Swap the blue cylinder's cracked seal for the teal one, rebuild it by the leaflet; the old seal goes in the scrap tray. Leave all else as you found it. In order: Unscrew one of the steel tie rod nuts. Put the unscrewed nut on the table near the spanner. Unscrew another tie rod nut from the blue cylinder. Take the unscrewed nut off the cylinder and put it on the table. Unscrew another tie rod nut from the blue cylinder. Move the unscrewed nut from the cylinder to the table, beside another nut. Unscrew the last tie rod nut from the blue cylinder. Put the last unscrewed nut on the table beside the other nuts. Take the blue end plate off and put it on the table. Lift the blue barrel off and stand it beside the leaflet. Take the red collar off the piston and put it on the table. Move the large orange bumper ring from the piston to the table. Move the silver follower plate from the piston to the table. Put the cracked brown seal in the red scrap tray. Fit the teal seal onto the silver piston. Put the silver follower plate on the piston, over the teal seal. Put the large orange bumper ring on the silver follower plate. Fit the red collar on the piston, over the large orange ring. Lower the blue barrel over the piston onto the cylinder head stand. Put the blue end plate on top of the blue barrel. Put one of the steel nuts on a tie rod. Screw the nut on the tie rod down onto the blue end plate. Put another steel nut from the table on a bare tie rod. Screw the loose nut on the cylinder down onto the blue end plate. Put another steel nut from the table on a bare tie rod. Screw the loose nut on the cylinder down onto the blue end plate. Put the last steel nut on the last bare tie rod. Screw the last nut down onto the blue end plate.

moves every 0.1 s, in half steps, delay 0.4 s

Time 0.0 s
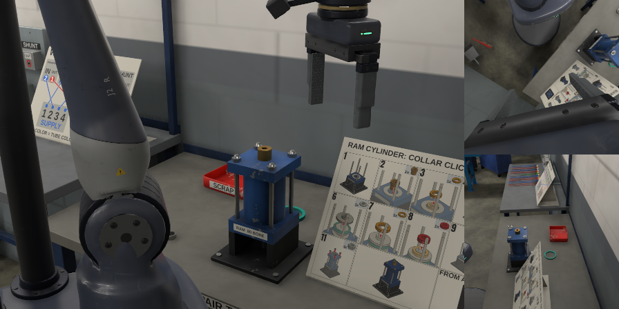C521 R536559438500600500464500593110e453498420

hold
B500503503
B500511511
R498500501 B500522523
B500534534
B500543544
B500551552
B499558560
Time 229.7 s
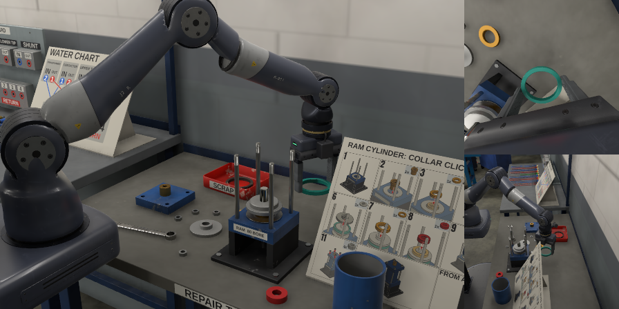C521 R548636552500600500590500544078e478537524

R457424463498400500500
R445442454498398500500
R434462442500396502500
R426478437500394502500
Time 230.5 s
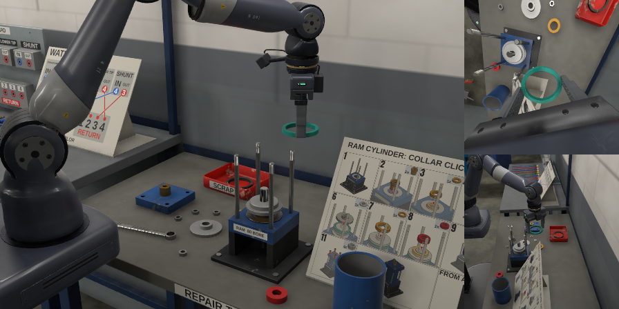C521 R536600541500600500500500600078e459515514

R475514480500452500500
R487518491500468500500
R496536496500484500500
R498558498
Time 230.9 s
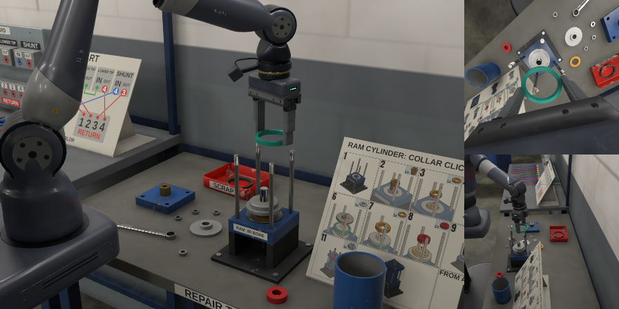C521 R521600528500600500435500576078e446506507

R500578498
R500588500
R498582500
R498568500
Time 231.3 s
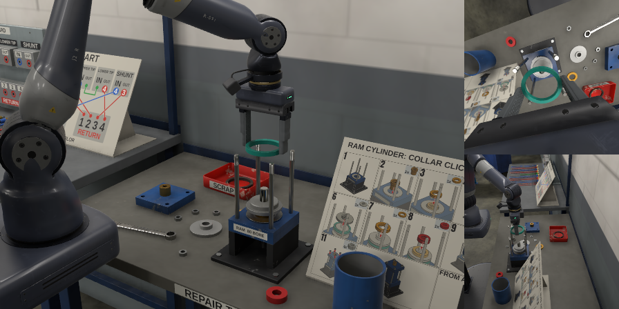C521 R517607526500600500417500556078e447507506

R500550498
R500534498
R498516500
hold
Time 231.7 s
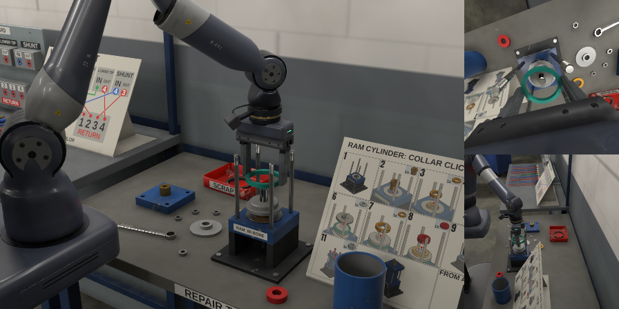C521 R517624526500600500417500556078e454511508

hold
hold
hold
hold
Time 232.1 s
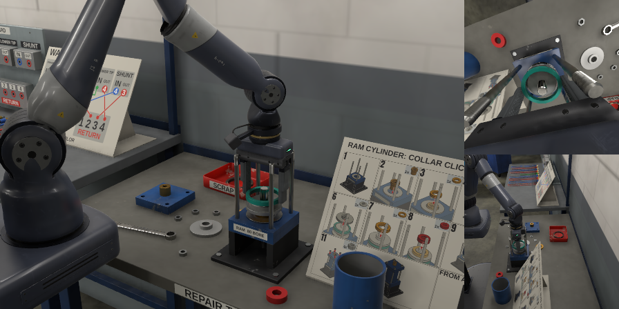C521 R517632526500600500417500556078e459514510

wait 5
R500502500
R500506500
R500508498
R498508498
R498508500
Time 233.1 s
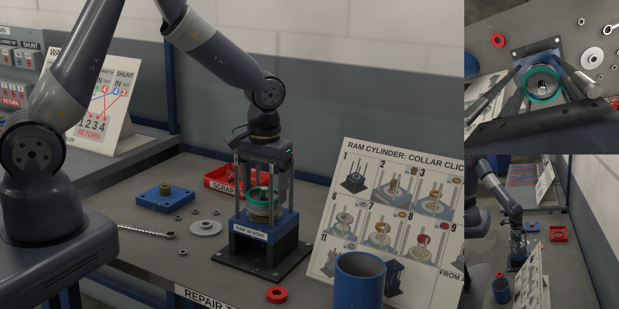C521 R517632526500600500417500556078e459514510

R498508500
R500508500
R500510498
hold
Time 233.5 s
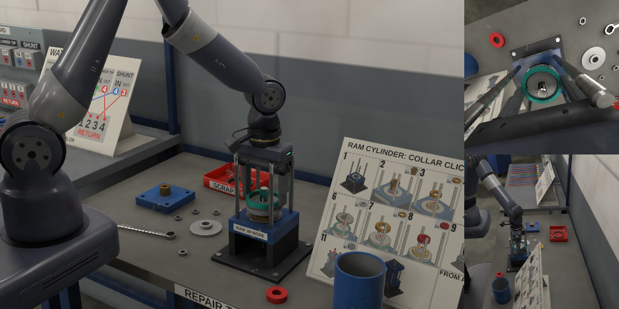C521 R517634526500600500417500556078e460514510

R498502500
hold
hold
hold
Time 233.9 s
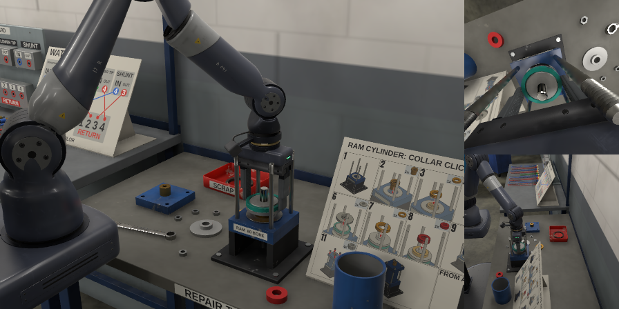C521 R517636526500600500417500556078e461515510

hold
R498502500500500500513
hold
R500500500
hold
R500488498
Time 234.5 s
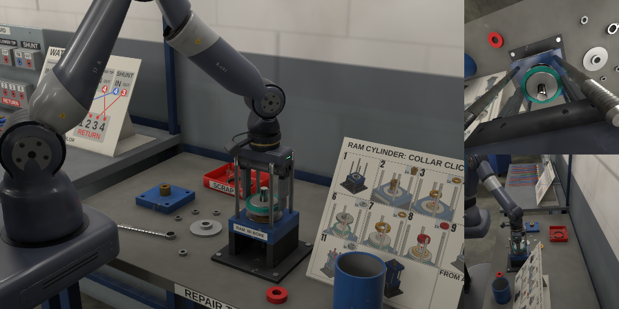C521 R517636526500600500417500556078e461515510

R500470498
R500448500
R498430500
R498418500
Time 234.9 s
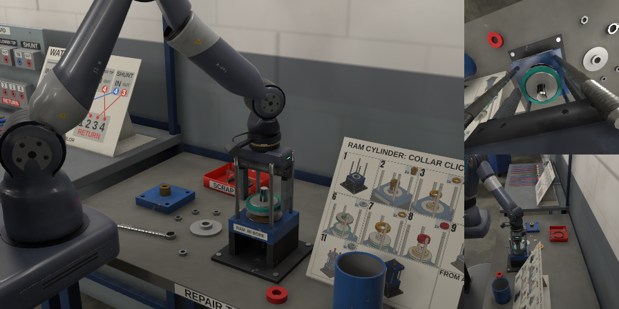C521 R517636526500600500417500556091e461515511

R498408500
R500412500
R500424498
R496440502500500502503
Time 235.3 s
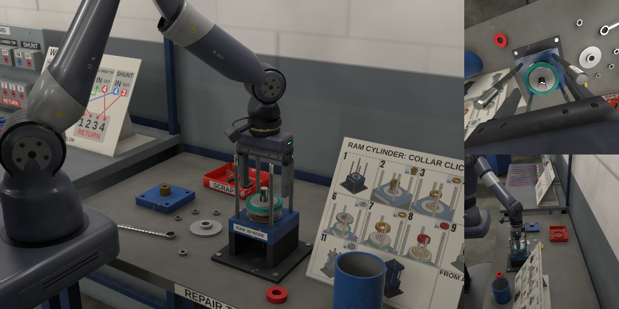C521 R517626526501600500417500556091e455511509

R490456507
R481468517
R466472528
R451476541
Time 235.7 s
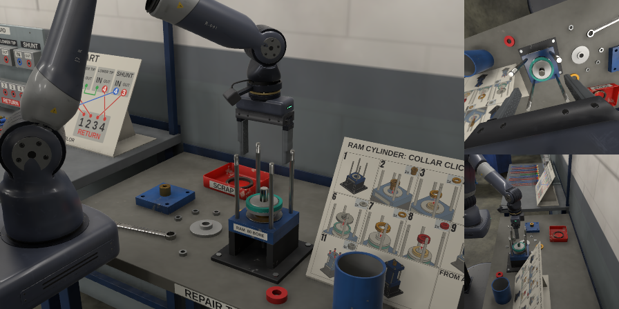C521 R517607526501600500417500556091e446506506

R437480554
R430492561
R426510563
R432532559
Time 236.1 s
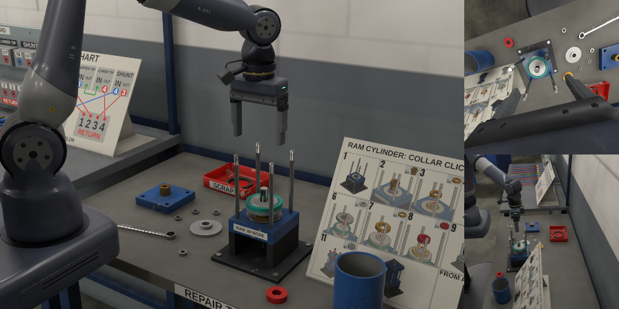C521 R511599531500600500417500556094e438503506

R437554554
R451572543
R462584533
R471590522
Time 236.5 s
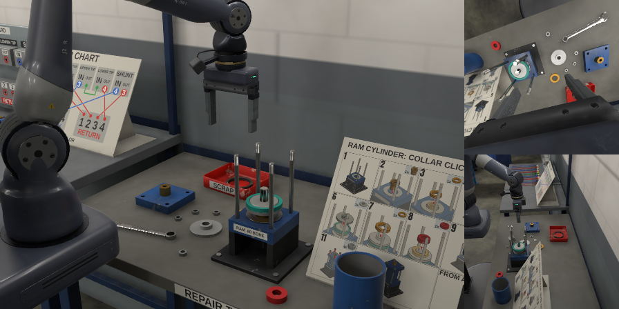C521 R498598542500600500417500556094e431501508

R479596515
R487600511
R492600507
R494598502
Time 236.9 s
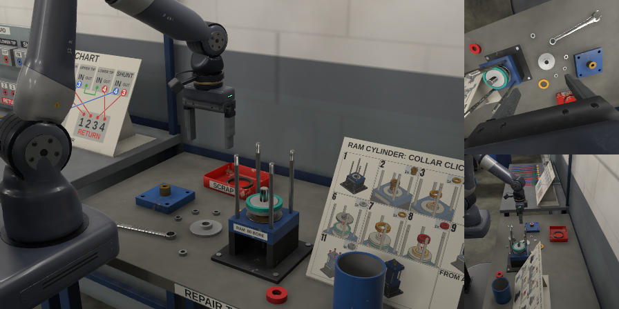C521 R487613553500600500417500556094e433502513

R498592500
R500584498
R500572498
R500554498
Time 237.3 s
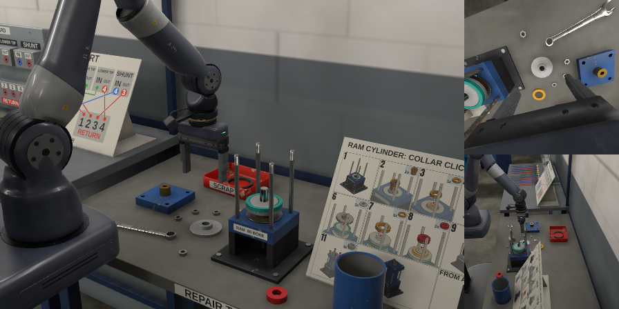C521 R484635555500600500417500556094e443509524

R500536498
R498522498
hold
R500500500
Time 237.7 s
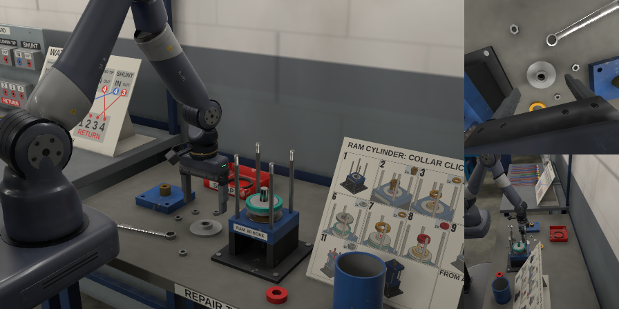C521 R484654556500600500417500556094e454519533

hold
hold
hold
R500518498
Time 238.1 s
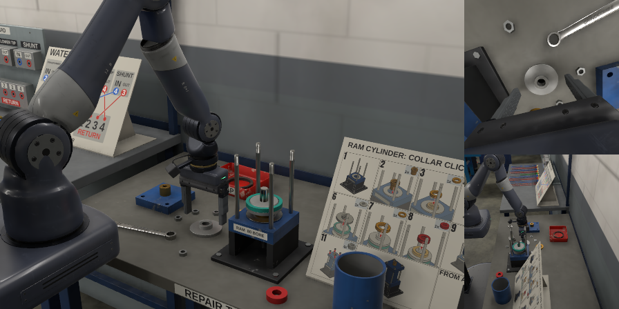C521 R484660556500600500417500556094e458523535

R502534498
R502536500
R500526500
R498514498
R500504498
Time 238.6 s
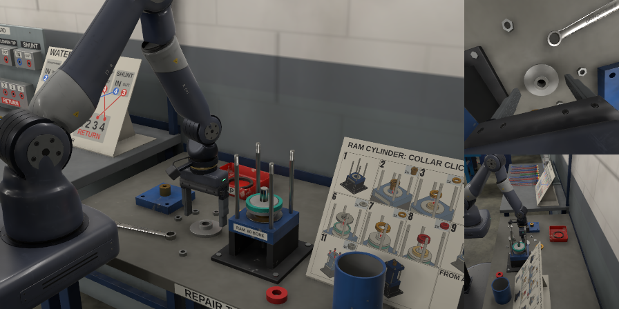C521 R484662556500600500417500556094e459524536

hold
R500500498500500500470
hold
hold
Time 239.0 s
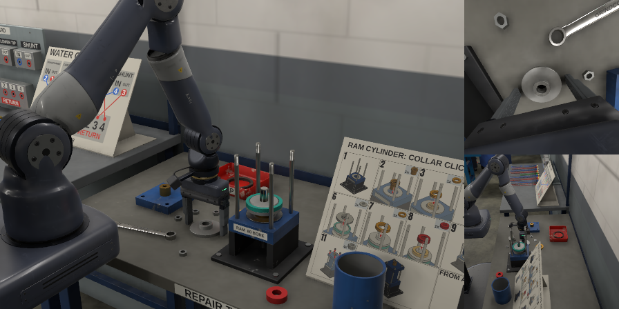C521 R484667556500600500417500556094e462528538

hold
hold
hold
hold
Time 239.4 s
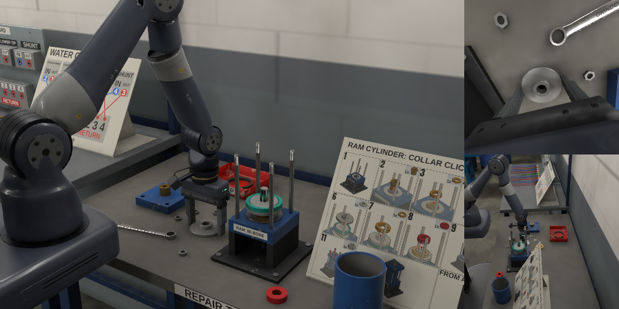C521 R484667556500600500417500556078e462528538

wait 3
R500478500
R500454500
R498434498
R498420498
R500408500
R500400498
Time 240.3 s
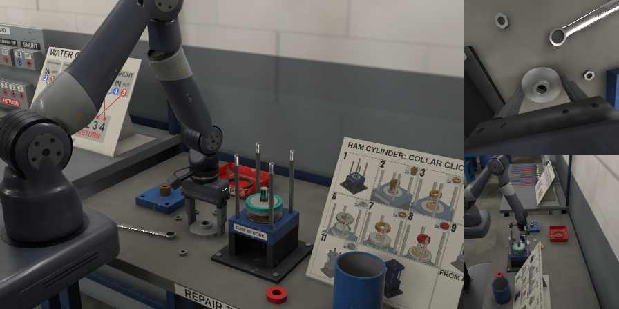C521 R484666556500600500417500556078e461527538

R502398496
R506396494
R511396491
R517398487
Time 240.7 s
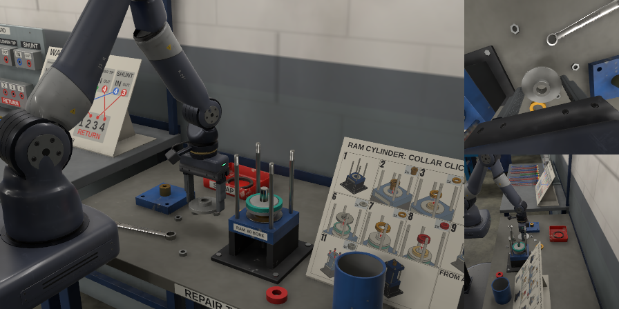C521 R484646556500600500417500556078e448513527

R525404478
R532408470
R546416461
R555430452
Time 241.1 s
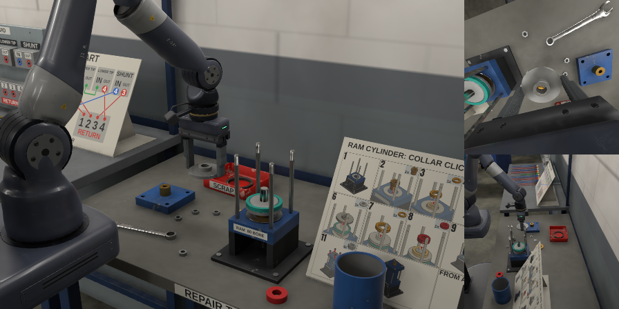C521 R485626554500600500417500556078e439506519

R566450441
R572470435
R572490435
R566506439
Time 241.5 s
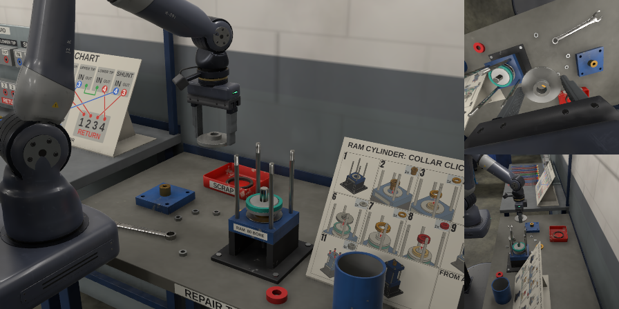C521 R492606548500600500417500556078e432502510

R557516448
R542522461
R525528478
R509538491
